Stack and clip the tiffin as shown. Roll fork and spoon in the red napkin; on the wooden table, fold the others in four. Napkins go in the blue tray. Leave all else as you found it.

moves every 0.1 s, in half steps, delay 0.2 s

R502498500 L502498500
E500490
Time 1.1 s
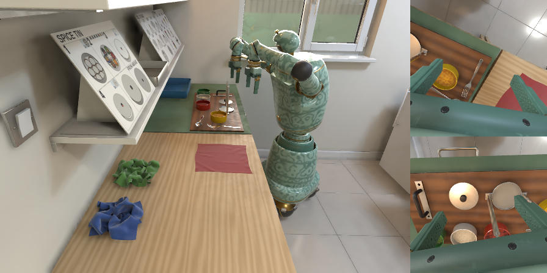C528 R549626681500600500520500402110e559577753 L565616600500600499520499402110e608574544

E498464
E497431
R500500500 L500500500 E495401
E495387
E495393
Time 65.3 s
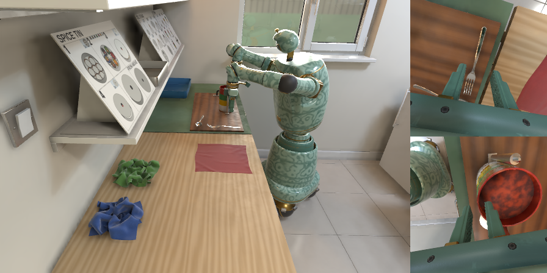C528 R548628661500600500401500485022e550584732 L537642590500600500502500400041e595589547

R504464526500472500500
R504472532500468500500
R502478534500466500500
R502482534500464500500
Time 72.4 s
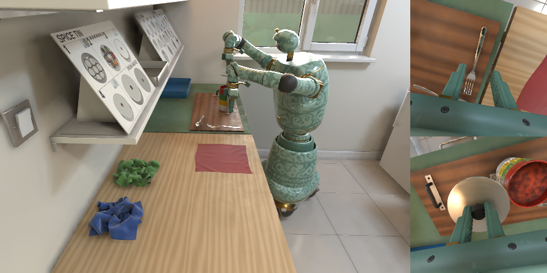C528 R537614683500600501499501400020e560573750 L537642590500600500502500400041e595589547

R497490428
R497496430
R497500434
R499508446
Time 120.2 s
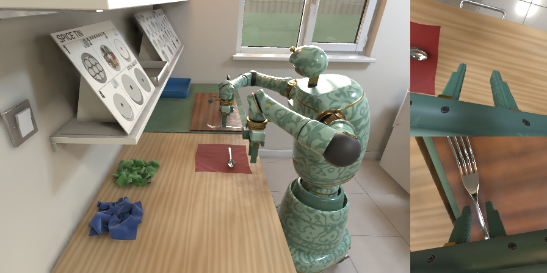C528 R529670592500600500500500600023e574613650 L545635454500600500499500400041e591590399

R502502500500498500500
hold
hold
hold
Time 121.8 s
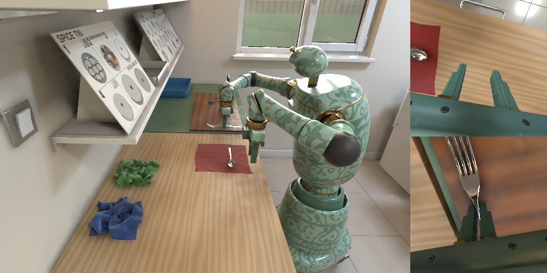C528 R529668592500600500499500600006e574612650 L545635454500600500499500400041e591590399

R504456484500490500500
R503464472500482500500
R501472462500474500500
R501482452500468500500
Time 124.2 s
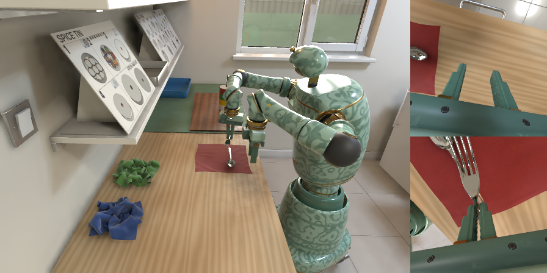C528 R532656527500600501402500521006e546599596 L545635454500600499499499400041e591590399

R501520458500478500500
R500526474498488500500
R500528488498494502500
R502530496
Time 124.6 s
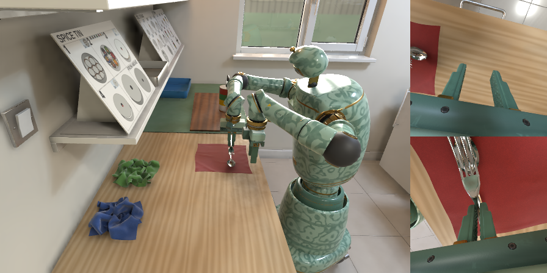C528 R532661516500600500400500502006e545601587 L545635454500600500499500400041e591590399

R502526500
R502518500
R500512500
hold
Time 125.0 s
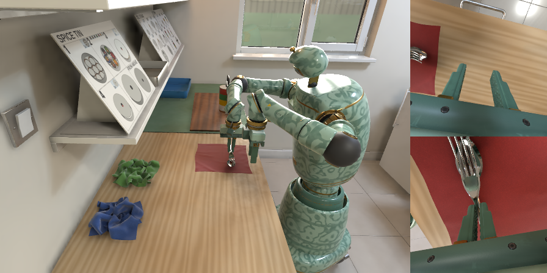C528 R532666515499600500400499501006e545605586 L545635454500600500499500400041e591590399

hold
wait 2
R502500500
R502502500
R500504500
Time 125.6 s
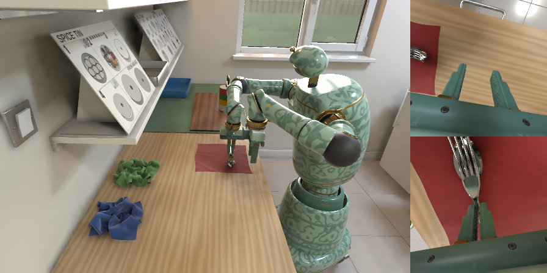C528 R532667515499600500400499501006e545605586 L545635454500600500499500400041e591590399

R500504502
R502504502
R502504500
R502504500
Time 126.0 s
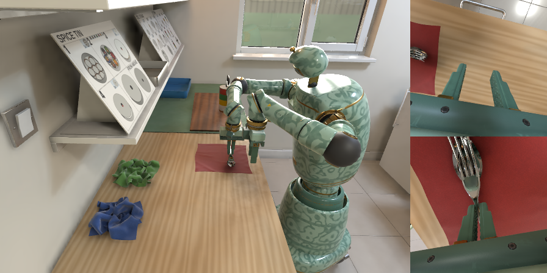C528 R532668515499600500400499501006e545606586 L545635454500600500499500400041e591590399

R500504500
R500504500
R502506500
R502506500
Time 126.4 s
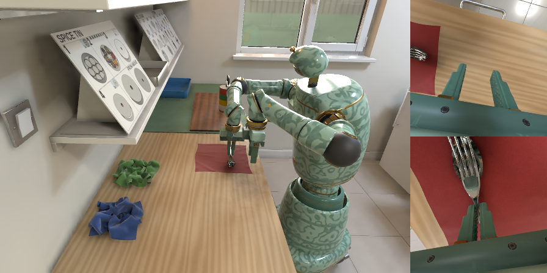C528 R532669515499600500400499501006e545606586 L545635454500600500499500400041e591590399

hold
R500498500
hold
hold
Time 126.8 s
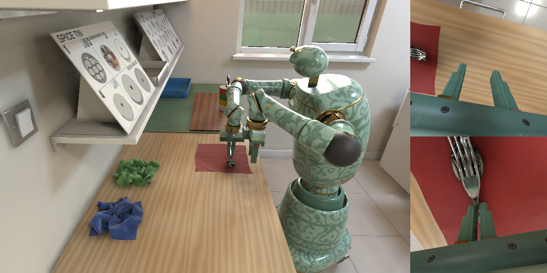C528 R532670515499600500400499501006e545607586 L545635454500600500499500400041e591590399

hold
hold
hold
R502498502500500498510
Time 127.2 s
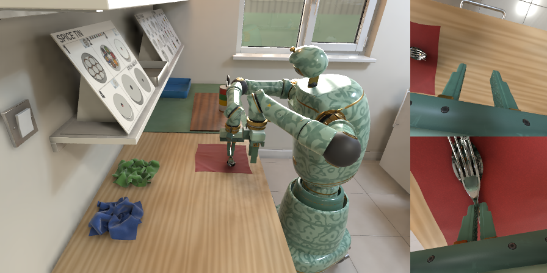C528 R532670515499600500400499501006e545607586 L545635454500600500499500400041e591590399

R502498502500500498506
hold
hold
hold
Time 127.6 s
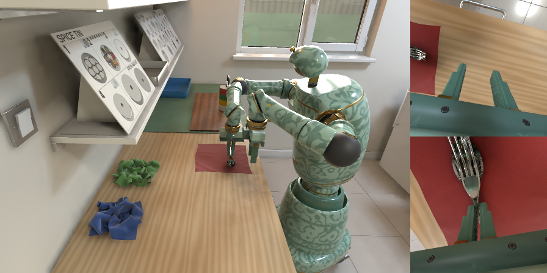C528 R532670515500600500400500501006e545607586 L545635454500600500499500400041e591590399

hold
hold
hold
hold
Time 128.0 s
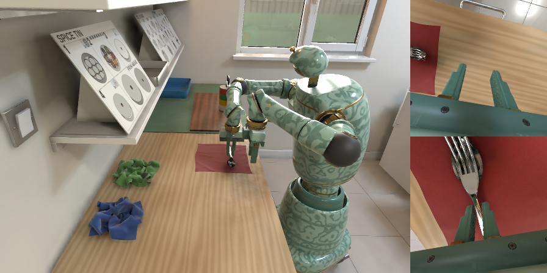C528 R532670515500600500400500501012e545607586 L545635454500600500499500400041e591590399

R500500500500500500506
hold
hold
hold
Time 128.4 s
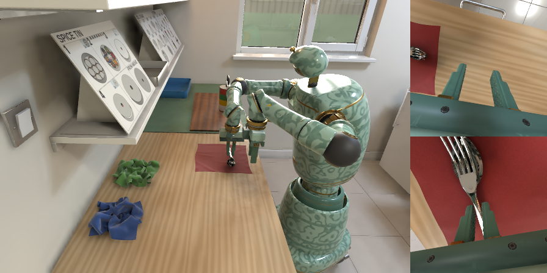C528 R532670515500600500400500501018e545607586 L545635454500600500499500400041e591590399

R502498500500500500506
hold
hold
hold
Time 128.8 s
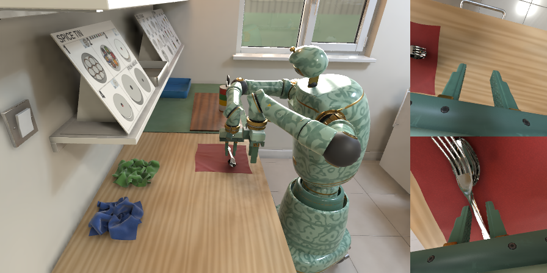C528 R532670515501600500400501501024e545607586 L545635454500600500499500400041e591590399

R502488500
R502476500
R502464502500496500500 L502500502
R504456506500492500503 L502502504
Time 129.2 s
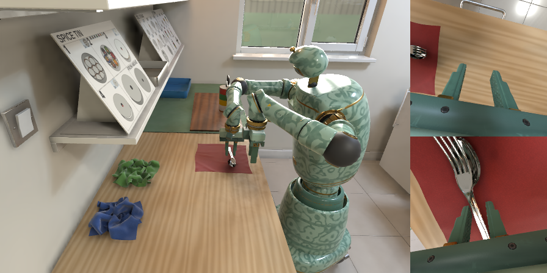C528 R532668515500600500400500501024e545605586 L545635454500600500499500400041e591590399

R508456510500486500500 L502506510
R510464514500480500500 L504508514
R512476518500472500500 L504512518
R514486522500468500500 L504514522500500500497
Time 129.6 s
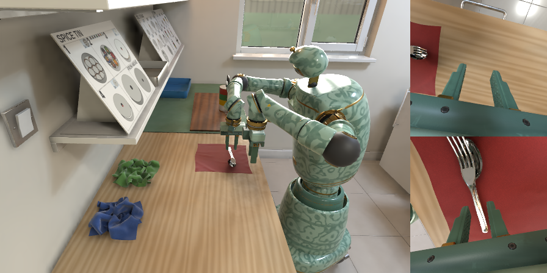C528 R533660517500600500400500493027e546599588 L546636456500600500499500400041e590590400

R516494522502464500500 L504514522
R516494524502464500503 L506514524
R516494524500464500500 L506514522
R514494524500464500500 L504514524
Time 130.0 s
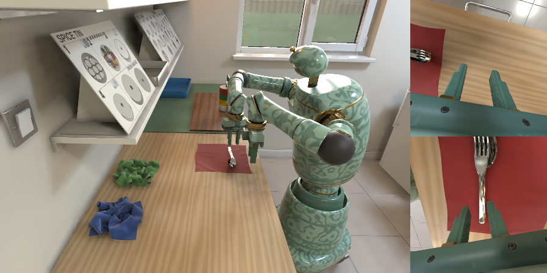C528 R536657522500600500406500466030e546597593 L546640461500600499499499400038e587590402

R514494522500464500500 L504516524
R514494522500466498500 L504516522
R516494524500466498500 L506514522
R516496524500464500503 L506514524
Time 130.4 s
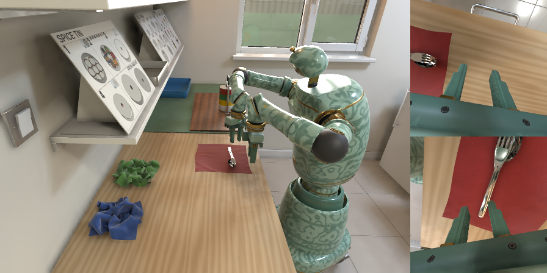C528 R539656526500600500418500443030e547595598 L547643465500600499499499400038e583590404

R516496522500464500500 L504516524
R514496522502464500500 L504518524
R516500520502464500500 L505520528
R516504516500464500500 L507522532
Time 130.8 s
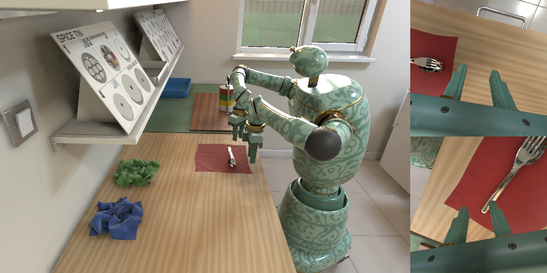C528 R542655531500600500436500423033e548593603 L548647470500600499499499400038e579590406

R514508514500466500500 L507524534
R514512512500466500500 L507528536
R516514510500464500503 L507528538
R516514510500464500500 L507528538
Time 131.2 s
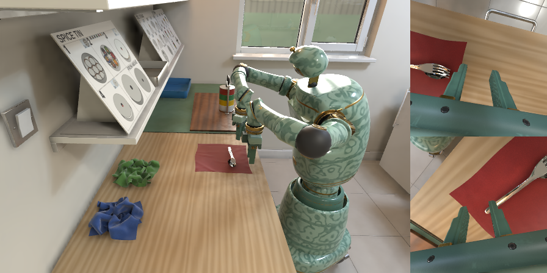C528 R545657534500600500458500409033e549592606 L549652478500600499499499400038e573590411

R514514510500466500500 L507528538
R514514510502466500500 L507530538
R514512508502468498500 L505526536
R512510506500474500500 L505522530
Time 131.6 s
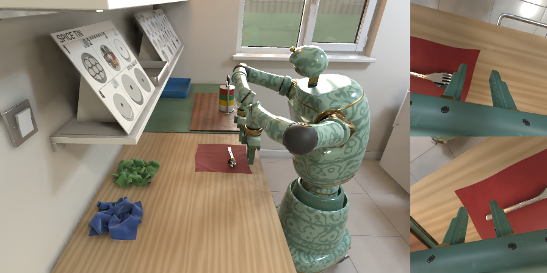C528 R548660536500600500480500402036e549593608 L550658485500600499499499400038e566592417

R510508506500480500500 L504516520
R506504504500488500500 L502508514
R502500502500494500500 L502502506
L502500502
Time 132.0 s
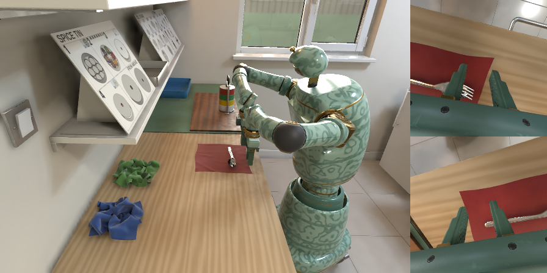C528 R550662538500600500499500400036e549593609 L550662490500600499499499400038e562593421

R502500500
hold
L500500500
R502502500 L500502500
R502506500 L502506500
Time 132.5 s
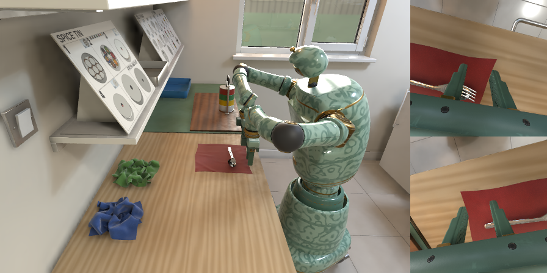C528 R550662538500600500500500400036e549593609 L550663491500600499499499400038e562593421

R504514502 L502512498
R504520502 L502518498
R506526502 L502524498
R506528502 L502528498
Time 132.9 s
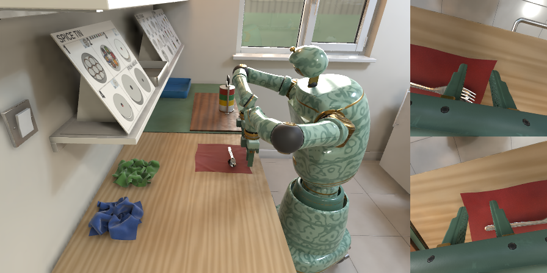C528 R551666538500600500500500400036e549595609 L550666490500600499499499400038e562595421

R506528502 L502526498
R504524500 L502520498
R504516500 L502514498
R502510500 L500508498
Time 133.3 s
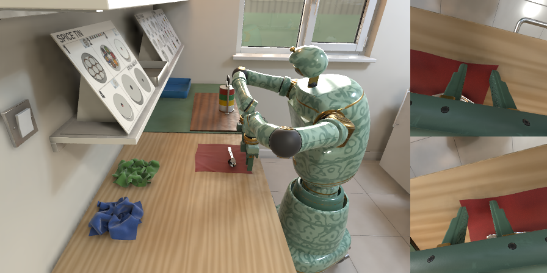C528 R552671538500600500500500400036e548598608 L551671490500600499499499400038e561598421

Re498514502 L500504500
hold
hold
L502498500500500500497
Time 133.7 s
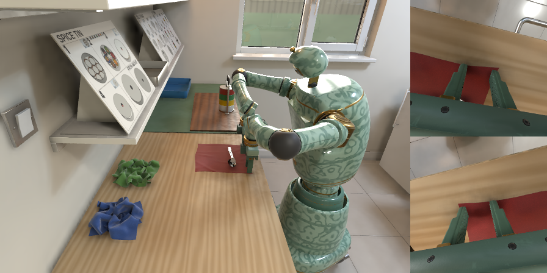C528 R552673538500600500500500400036e548600608 L550672490500600499499499400038e561599421

hold
R502502502 L502502500
R502504502
R502504500 L500504500
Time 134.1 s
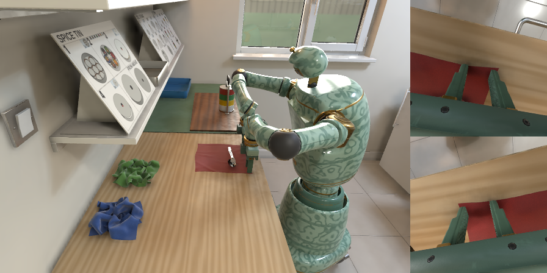C528 R552673538500600500500500400036e548600608 L551672490500600499499499400035e561599421

R502504500 L500504500
R500506500
hold
R500504500
L500506500
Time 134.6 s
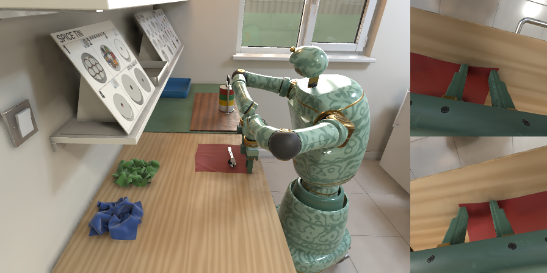C528 R552673538500600500500500400036e548601609 L551672490500600499499499400035e561600421

hold
L500504500
hold
R500504500500500500496 L500504500500500500497
R500504498 L500504502
R502504498500500500496 L500504502500500500504
R502504498 L500504504
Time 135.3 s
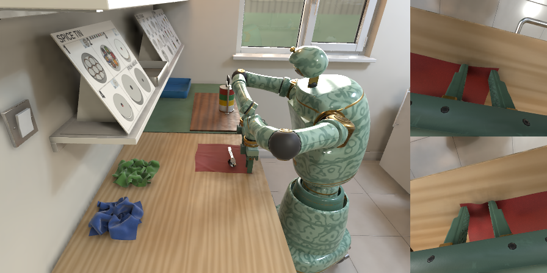C528 R552673538500600500500500400029e548601609 L551672490500600499499499400035e560600421

R502504498500500500496 L502504504502500500490
R500504496
R500504496502500500496 L502504502500500500496
L500504504
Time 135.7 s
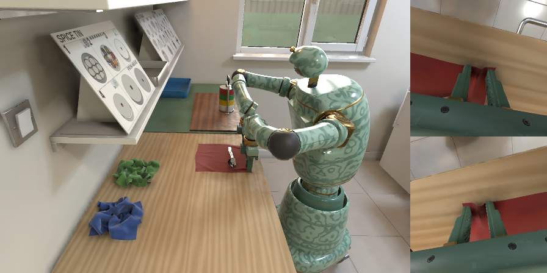C528 R552673537500600500500500400021e548601608 L551672491500600500499500400021e560600421

R500504498500500500496 L500504504500500500495
R500504496 L500504504
R502504496500500500496 L502504504500500500496
R502504496 L502504504
